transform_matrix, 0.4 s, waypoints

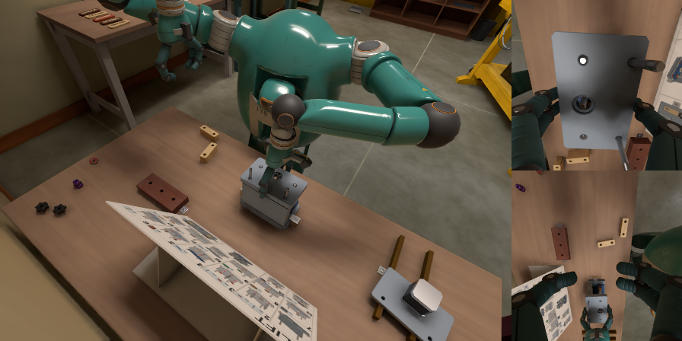R 315 -225 338, 0 0 -100, -97 22 0, 50, tips 0 -34 131, 12 33 132, -12 33 132. L 403 81 134, 1 -1 -100, 97 -25 1, 94, tips 0 56 145, 12 -55 146, -12 -55 146. Base. Camera 845 155 682, -63 -19 -75, -34 94 6
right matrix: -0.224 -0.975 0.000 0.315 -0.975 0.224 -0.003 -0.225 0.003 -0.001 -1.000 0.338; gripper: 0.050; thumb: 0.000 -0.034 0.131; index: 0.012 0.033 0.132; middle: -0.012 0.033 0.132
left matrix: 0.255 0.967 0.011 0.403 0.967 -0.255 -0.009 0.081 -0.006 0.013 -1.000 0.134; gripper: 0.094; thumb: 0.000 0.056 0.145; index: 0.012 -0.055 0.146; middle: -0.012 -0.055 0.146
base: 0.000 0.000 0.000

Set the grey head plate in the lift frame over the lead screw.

right matrix: -0.224 -0.975 0.000 0.316 -0.975 0.224 -0.003 -0.225 0.003 -0.001 -1.000 0.338
left matrix: 0.261 0.965 0.012 0.401 0.965 -0.261 -0.008 0.084 -0.005 0.013 -1.000 0.118; gripper: 0.079; thumb: 0.000 0.020 0.142; index: 0.012 -0.026 0.145; middle: -0.012 -0.024 0.145
